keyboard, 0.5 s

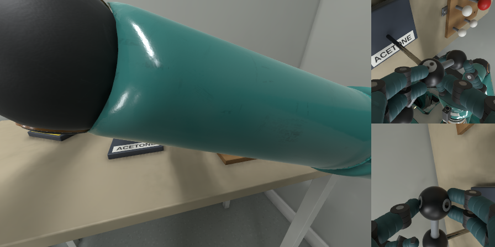R -57 76 303, 3 32 95, -5 95 -32, 29, tips 0 -23 144, 12 24 146, -12 23 146. L -152 59 344, 70 59 -41, 67 -73 10, 16, tips 0 19 145, 12 -14 145, -12 -15 147. Base. Head 2 24. Camera 1031, 0 40 91, 100 0 0

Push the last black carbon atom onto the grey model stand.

R> d1 s1 x13 thumb 0 -30 17 index 0 26 11 middle 0 24 10 L> a2 r1 w2 z4 index 0 -5 1 middle 0 -4 0
